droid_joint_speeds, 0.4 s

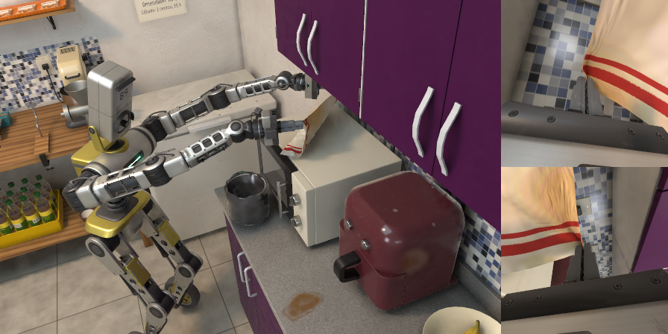R joints 106 -20 -85 27 -147 26 -29, 701 184 408, 90 43 2, -2 -1 100, 2. L joints 108 45 -92 39 -86 19 -94, 742 488 408, 100 9 -3, -3 0 -100, 2. Torso joints 389. Camera 1153 -992 1163, -39 71 -59, 90 42 -10

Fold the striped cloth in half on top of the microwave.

[-0.13, -0.06, -0.04, -0.09, 0.10, 0.03, -0.11, 0.96, -0.14, -0.09, 0.09, -0.17, 0.18, 0.21, -0.27, 1.00, 0.000]
